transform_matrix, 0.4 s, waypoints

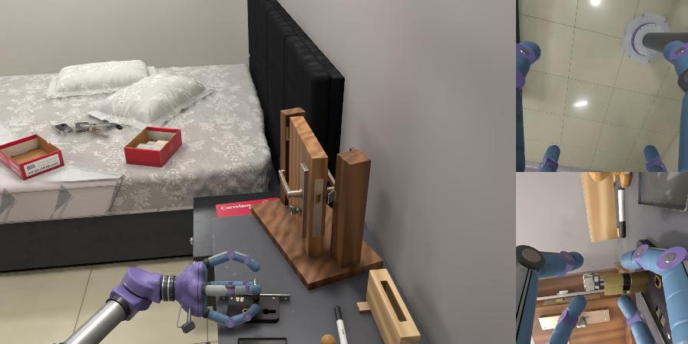R 517 -510 79, 47 -88 -5, 68 40 -62, 74, tips 0 -46 179, 46 0 179, 0 47 179, -46 0 179. L 329 363 552, 0 0 -100, 0 -100 0, 195, tips 0 110 179, 110 0 179, 0 -110 179, -110 0 179. Camera -242 -907 872, 78 39 -49, 43 -90 -2
right matrix: -0.564 0.676 0.474 0.517 -0.259 0.401 -0.879 -0.510 -0.784 -0.619 -0.051 0.079; gripper: 0.074; thumb: 0.000 -0.046 0.179; index: 0.046 0.000 0.179; middle: 0.000 0.047 0.179; ring: -0.046 0.000 0.179
left matrix: 1.000 0.000 0.000 0.329 0.000 -1.000 0.000 0.363 0.000 0.000 -1.000 0.552; gripper: 0.195; thumb: 0.000 0.110 0.179; index: 0.110 0.000 0.179; middle: 0.000 -0.110 0.179; ring: -0.110 0.000 0.179

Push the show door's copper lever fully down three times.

right matrix: -0.579 0.653 0.488 0.508 -0.241 0.434 -0.868 -0.495 -0.778 -0.621 -0.094 0.099; thumb: 0.000 -0.047 0.179; index: 0.047 0.000 0.179
